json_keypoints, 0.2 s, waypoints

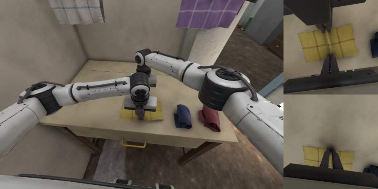R 537 40 794, -10 0 -100, -1 -100 0, 12. L 422 39 794, 11 0 -99, -1 -100 0, 3. Base. Head 6 49. Camera 147 8 1286, 66 7 -75, 10 -100 0
{"right": {"points": [548.2, 39.5, 913.7, 536.7, 55.9, 794.3, 536.4, 23.9, 794.3]}, "left": {"points": [409.4, 39.0, 913.7, 422.2, 27.1, 794.4, 422.3, 50.4, 794.3]}, "base": [0.0, 0.0, 0.000], "head": [0.099, 0.850]}

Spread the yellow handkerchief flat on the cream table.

{"right": {"points": [549.1, 39.9, 920.2, 536.8, 52.5, 800.8, 536.6, 26.4, 800.9]}, "left": {"points": [409.5, 39.1, 921.3, 422.2, 26.3, 802.0, 422.4, 51.4, 802.0]}, "base": [0.1, 0.0, 0.000]}
